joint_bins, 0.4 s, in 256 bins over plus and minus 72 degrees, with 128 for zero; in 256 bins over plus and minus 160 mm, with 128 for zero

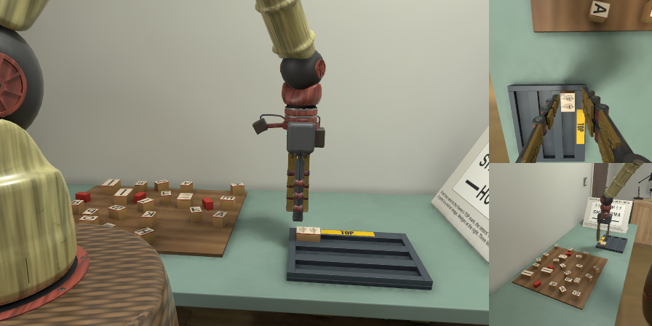R joints 47 23 30 90 0 37 56, 423 -424 82, 0 0 -100, 97 -24 0, 44. Torso joints 231. Base. Camera -392 -195 386, 96 -14 -25, -14 -99 0

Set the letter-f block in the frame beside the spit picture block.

110 124 129 132 127 126 133 85 128 128 128 128
